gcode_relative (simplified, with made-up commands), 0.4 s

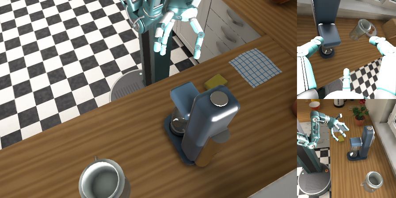R 49 474 1229, 50 61 -62, 77 -64 -1, 123, tips 0 -70 153, 60 35 153, -61 35 152. Camera 283 838 1693, -19 -47 -86, -90 44 -4

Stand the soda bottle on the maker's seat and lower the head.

G91 G1 X0.2 Y-11.5 Z1.7 A0.8 B-0.4 C0.3 S126.0
